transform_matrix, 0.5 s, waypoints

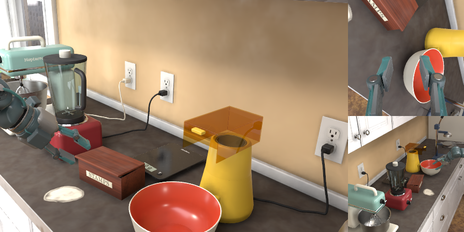R 684 363 193, 73 -11 -68, 58 -41 70, 40. Camera 340 -292 555, 67 66 -35, 71 -70 4
matrix: 0.358 0.585 0.728 0.684 0.904 -0.411 -0.114 0.363 0.233 0.699 -0.676 0.193; gripper: 0.040

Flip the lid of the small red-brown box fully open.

matrix: 0.006 0.506 0.862 0.688 0.995 -0.088 0.044 0.419 0.098 0.858 -0.504 0.147; gripper: 0.039
